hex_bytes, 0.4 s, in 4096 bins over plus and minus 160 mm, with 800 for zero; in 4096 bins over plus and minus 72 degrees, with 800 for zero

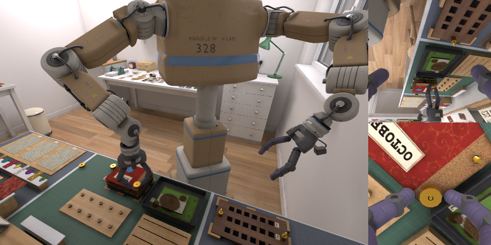R -167 498 450, 0 100 -1, 92 0 40, 34, tips 0 -25 146, 0 25 147. L 268 365 417, -57 82 5, -9 0 -100, 95, tips 0 56 146, 0 -55 147. Base. Camera 560, 1 48 88, 100 -1 0

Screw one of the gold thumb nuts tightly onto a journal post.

82B80B8008117FCB5EBC28008008008008008008008008008008008003F0800800800800800800800800800
